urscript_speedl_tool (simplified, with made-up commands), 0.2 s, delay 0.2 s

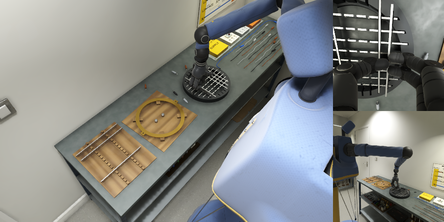R 197 1172 1112, 3 100 -1, -68 1 -74, 0, tips 0 -10 159, 15 9 160, -15 9 160. Camera 1233, 0 79 62, 100 0 0

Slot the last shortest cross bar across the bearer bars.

speedl(in_tool([-0.002, 0.014, 0.005, -0.04, 0.03, 0.00]), a=5)
rq_move(255)
set_thumb([0.000, 0.000, 0.000])
set_index([0.000, 0.000, 0.000])
set_middle([0.000, 0.000, 0.000])
